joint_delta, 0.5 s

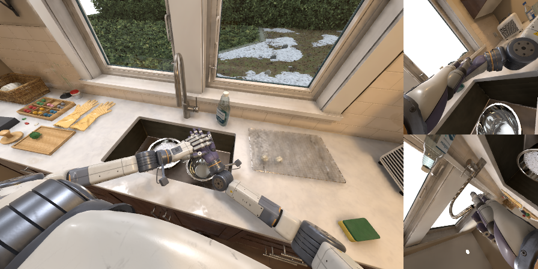R joints 34 9 -79 83 -113 -38 -35, 498 169 1127, 30 36 88, 56 68 -47, 29, tips 56 104 74, 27 143 97, 4 154 102, -18 145 97, -40 123 85. L joints -13 62 -24 126 16 -8 31, 433 180 1010, 46 -38 -80, -62 51 -60, 29, tips 55 -104 74, 27 -144 97, 4 -153 102, -19 -146 96, -40 -123 85. Torso joints 838. Base. Head 22 48. Camera 121 29 1548, 62 25 -74, 38 -93 0

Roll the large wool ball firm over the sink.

R499501502504501501497501t500500500i500500500m501500500r501499501l500500500 L597550430438557550504499t500500500i500500500m500499500r501502503 B500500500
